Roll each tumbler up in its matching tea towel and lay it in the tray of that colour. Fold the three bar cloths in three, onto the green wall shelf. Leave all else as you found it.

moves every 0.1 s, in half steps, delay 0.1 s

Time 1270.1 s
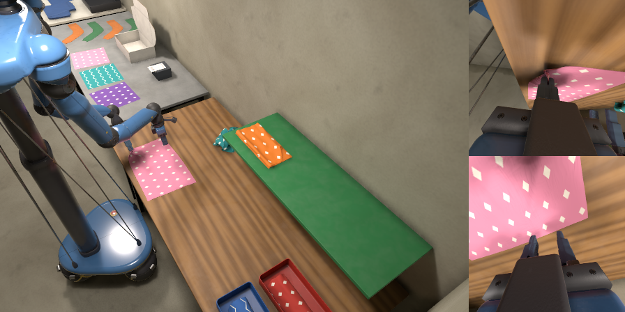C546 R409824589510599506460498592040e368749515 L363833578537582456582493557002e278751569

R472528556499480497500
R474530550499482497500
R478524538500486500500
R484516525500490500500
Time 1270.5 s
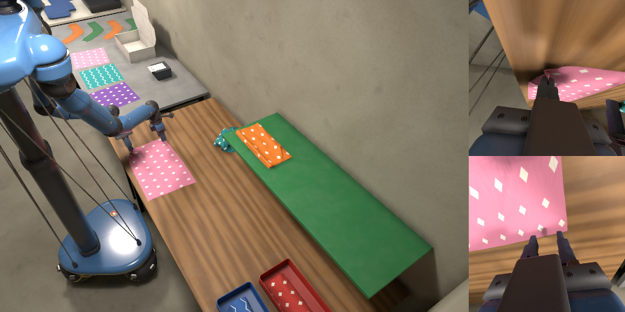C546 R403830601510599507445500584040e370743528 L363833578537582456582493557002e278751569

R493506512
hold
R501500498
hold
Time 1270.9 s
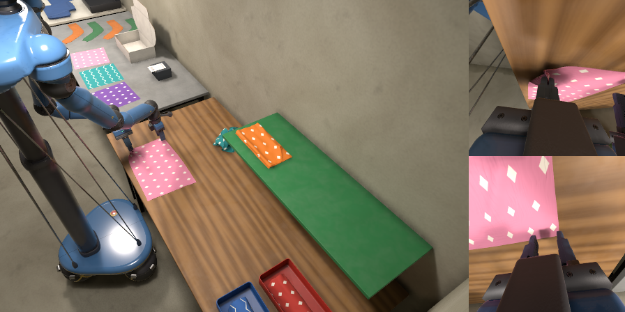C546 R401832605510599507442500581040e371741532 L363833578537582456582493557002e278751569

R500502500
R500514500
R500526500
R501528498
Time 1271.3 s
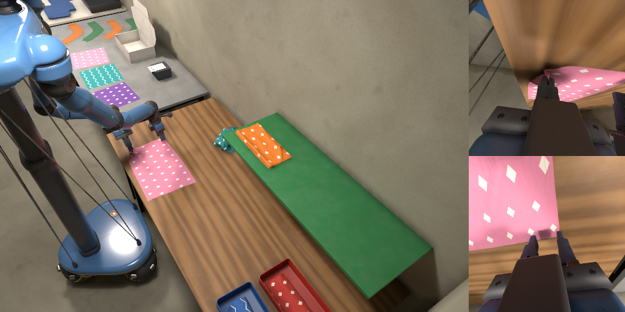C546 R401834605510599507442500581040e371740533 L363833578537582456582493557002e278751569

R502522501
R500514500
R500508500
hold
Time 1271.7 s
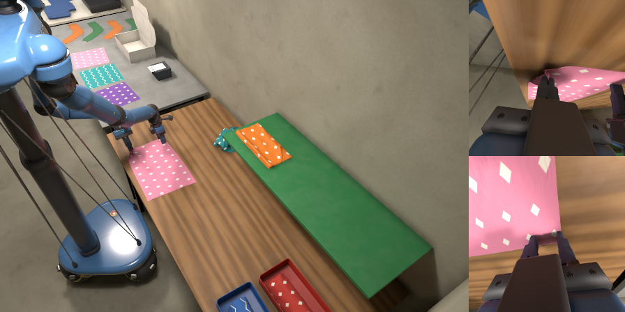C546 R401839605510599507442500581040e373738537 L363833578537582456582493557002e278751569

R499502497500500500490
R502502497500500500490
R504502493500500500490
R506502490
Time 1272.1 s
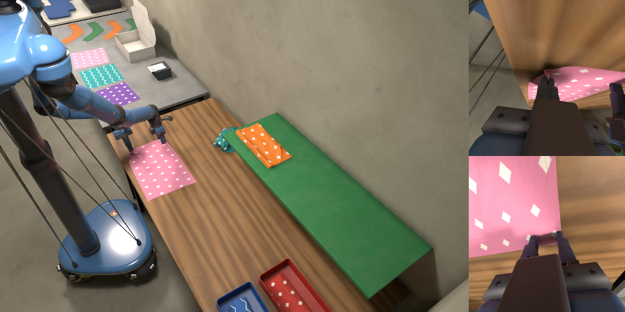C546 R401839605510599507442500581040e373737537 L363833578537582456582493557002e278751569

R506502490
R504502490500500500490
R504502490500500500490
R506502490498500499490
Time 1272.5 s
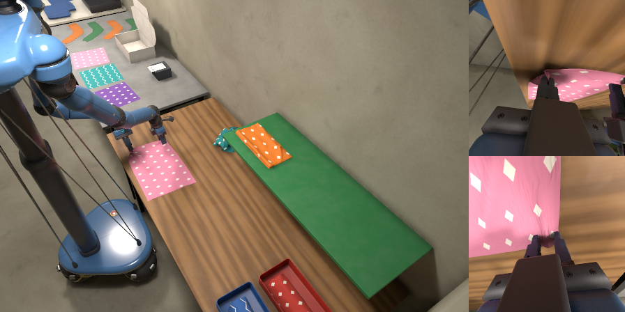C546 R402839603510599508442499581030e373739535 L363833578537582456582493557002e278751569

R507502488
R504502490500500500490
R501502494500500500490
R501502498500500500491
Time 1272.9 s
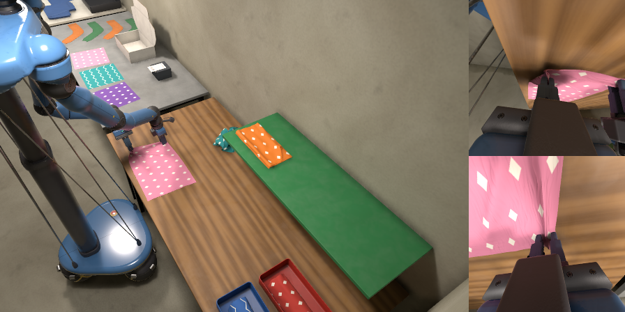C546 R404839602510599508442500581017e373740533 L363833578537582456582493557002e278751569

R501502498500500500495
hold
hold
R503490499500502500500 L501492503506506499500
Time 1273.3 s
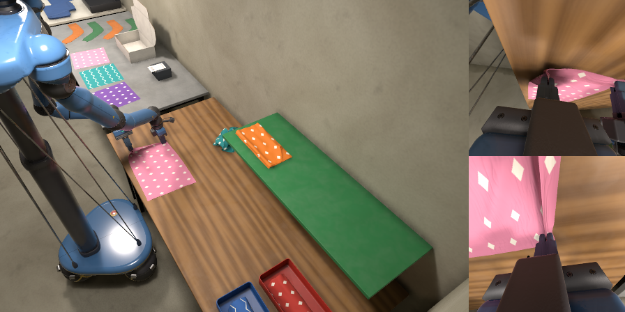C546 R404839601510599508442499581003e373740533 L363833578538582456582493557002e278751569

R507478497501508498500 L500484507513512499500
R510466495501512498500 L499478509518518497500
R513456494504514498500 L500472512520522494500
R513452494504516498500 L501468513523524493500
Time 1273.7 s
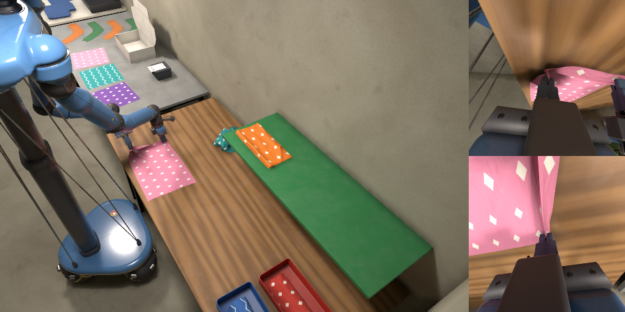C546 R405835601511599508446499584003e371742529 L363830579535585460586487549002e276751569

R513452494504516498500 L503468514525524494500
R515454495504516498500 L503468514524524496500
R517456492504516498500 L505468515522524495500
R517456492505516496500 L507466516523524493500
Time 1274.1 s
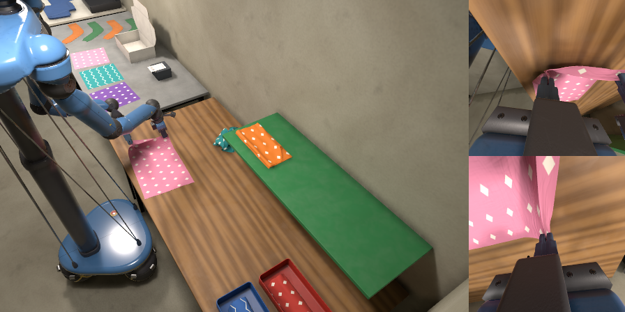C546 R408824600514599510457497590003e370746523 L364823582533589470593476529002e273750569

R517458492507516497500 L506466513523524493500
R518458490507516497500 L506466513522524495500
R519458488507516497500 L508466514521524497500
R521460489507516497500 L508464517521524497500
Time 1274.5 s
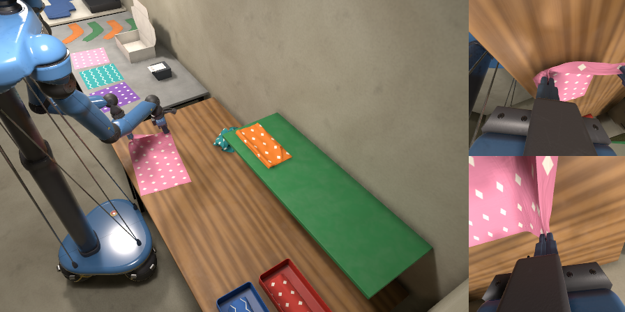C546 R412815598517598512468494594003e369748518 L365815585532592479595468507002e272749570

R522460491507516497500 L510464518524526496500
R522462488507516497500 L513464517524526496500
R520462487507516497500 L513462517521526497500
R520460487507516497500 L513462517521526497500
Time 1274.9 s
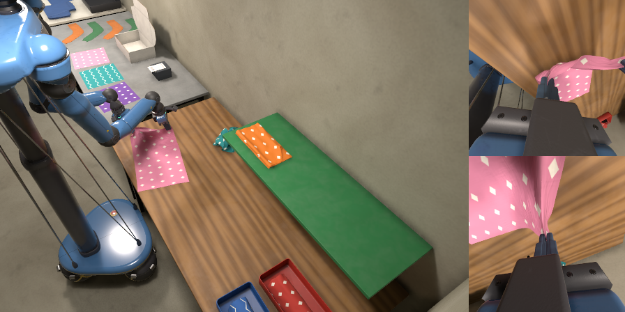C546 R417806595521597515479489597003e368749515 L367808589532594489593466483002e272750572

R520460487507516497500 L514462518522524495500
R520462487508516495500 L514462518522524495500
R520462487508516495500 L514462518523526498500
R520462487507516497500 L516460520523526498500
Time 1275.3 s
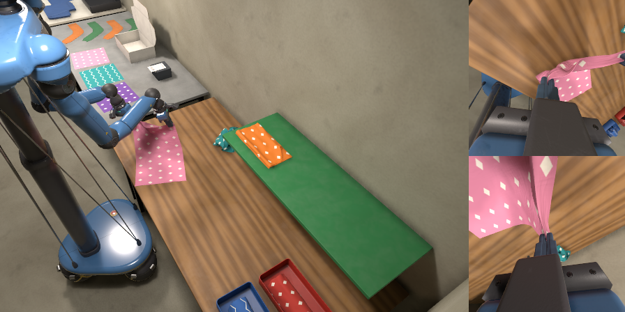C546 R421797592526595518491484598003e368750512 L370799593534594498586468461002e273750573

R519462488507516497500 L517460518522526495500
R518462490508516498500 L517462518522526495500
R516462489508516498500 L520460517521524497500
R515462488509516496500 L520460517521524497500
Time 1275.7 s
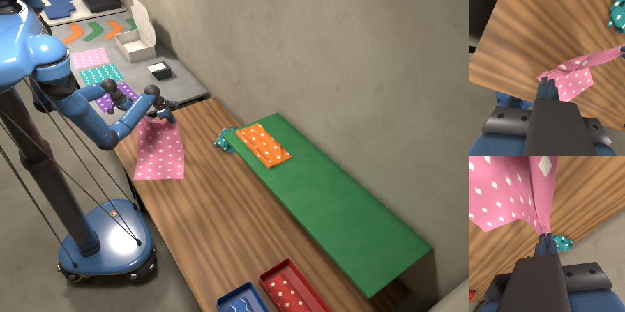C546 R426789590530593520503478598003e368750510 L374790597537592507575474439002e276751574

R515462491509514496500 L518460516524526496500
R515460491509512496500 L518460516524526496500
R514462492511512497500 L519462514520524498500
R508480495507508497500 L512476507513514499500
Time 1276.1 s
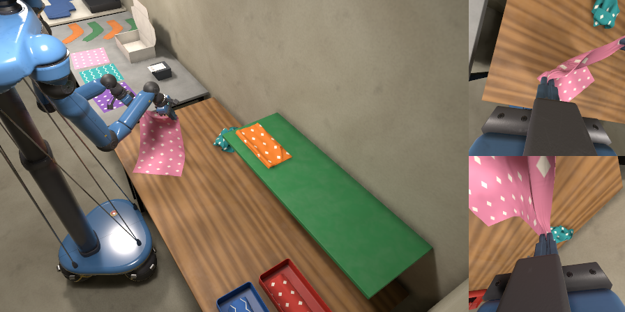C546 R429780587534591523512471595003e368751509 L378782601542589515561484423002e279752576

R503494499 L503492502
hold
hold
R500500500
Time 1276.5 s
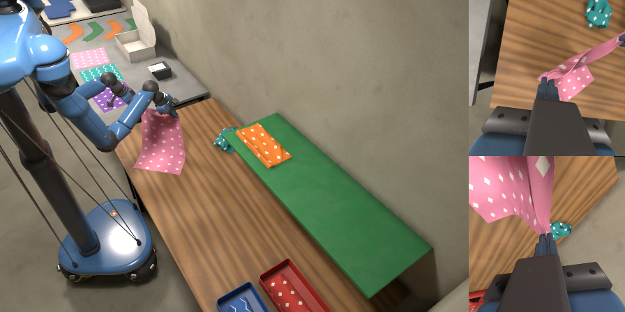C546 R430777587536590524515468594003e368751509 L380778602544588518556488418002e280752576

hold
hold
R507484497506506499500 L507484507511510502500
R511468493511512497500 L518466513519522503500
R515462491511514497500 L521458516521526504500
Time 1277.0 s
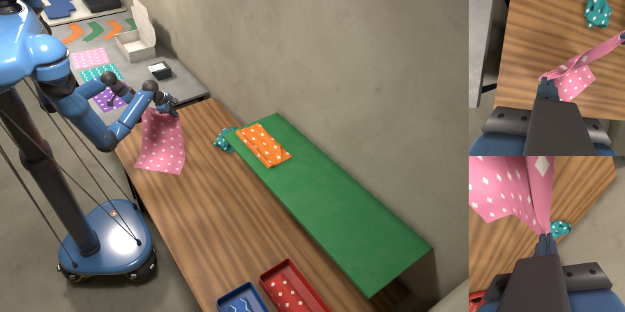C546 R431775586538589526518465592003e368751508 L381776603544588520552493415002e281752576

R515462491511514497500 L521458516524524503500
R514462492512514496500 L523460517524524503500
R513462491512512496500 L523460517524526503500
R513462491512512496500 L523458517522526502500
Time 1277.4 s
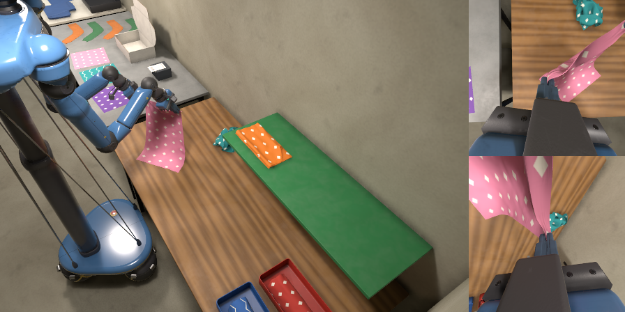C546 R434767584543585529526457586003e368751508 L386767607546585526535510407002e288753578

R513462491511514497500 L524458515522524502500
R511462493511514497500 L524458515524524503500
R511462493512514496500 L524458518524524503500
R511462490512514496500 L524458518522526502500
